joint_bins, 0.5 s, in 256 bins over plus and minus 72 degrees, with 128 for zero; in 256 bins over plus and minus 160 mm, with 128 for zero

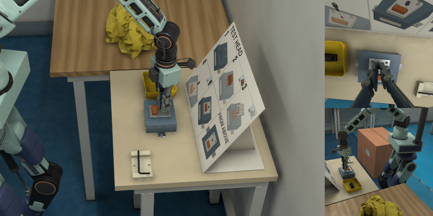R joints -41 53 -32 94 38 44 137, 532 171 867, -1 1 -100, 56 -83 -1, 8. Torso joints 411. Base. Camera 663 -1117 2082, -8 72 -69, 99 13 3

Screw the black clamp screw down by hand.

128 128 128 128 128 128 127 42 128 128 128 128
